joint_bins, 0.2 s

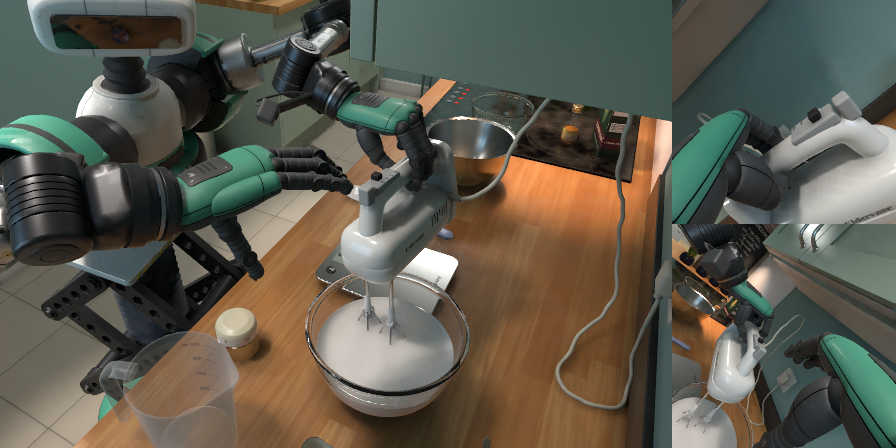R joints 92 91 -51 108 137 -56 -40, 461 -282 322, 43 40 -81, 42 70 57, 96, tips 15 -13 123, 21 106 124, 4 106 125, -13 107 122, -28 104 102. L joints 121 20 -87 103 46 -74 75, 553 -90 273, 52 -9 -85, -81 25 -53, 0, tips 15 -40 121, 22 -53 122, 6 -47 120, -10 -44 55, -22 -42 51. Torso joints 228. Base. Camera 631 -657 632, -25 76 -61, 95 31 0

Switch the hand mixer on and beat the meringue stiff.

128 127 128 128 128 128 128 255 128 128 128 128 128 128 128 128 128 128 128 128 128 128 128 129 116 129 125 127 120 134 0 128 128 128 128 128 128 128 128 128 128 128 128 128 128 128 128 128 128 128
